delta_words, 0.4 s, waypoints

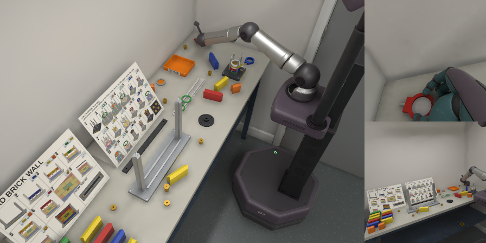R 124 1237 1761, -42 71 57, 81 0 59, 23, tips 16 21 124, 16 73 125, 7 44 68, -10 41 61, -22 40 55. Base. Camera 1258, 0 76 65, 100 0 0

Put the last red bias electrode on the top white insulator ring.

R right 22 up 77 near 35 tipnear 1 cw 13 tipleft 2 close 15t501513498i501486497m500500497r500501497l500501497 B500500500
